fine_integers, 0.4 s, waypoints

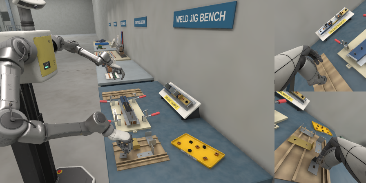R 583 -331 38, 11 0 -99, 99 -2 11, 0, tips 18 45 133, 18 57 135, 7 47 75, -11 43 67. L 493 500 186, 1 0 -100, -100 -9 -1, 50, tips 13 -18 134, 26 -83 136, 7 -84 136, -11 -44 71. Base. Camera 633 -1065 649, 2 93 -36, 100 -3 -3
58278,-33116,3836,21941,21416,1216,0,1773,4526,13347,1780,5720,13525,671,4706,7528,-1076,4344,6712,49302,50018,18604,-23152,21178,-55,4966,1316,-1771,13435,2601,-8336,13564,687,-8380,13563,-1072,-4368,7125,0,0,0

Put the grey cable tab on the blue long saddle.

58284,-33089,5999,21938,21424,1212,0,2347,8403,11009,2708,1730,10951,673,4711,7045,-1075,4444,6314,49289,50027,18605,-23151,21177,-60,4953,1271,-1796,13430,2599,-8339,13562,687,-8431,13563,-1031,-4326,7056,-2,-23,-2
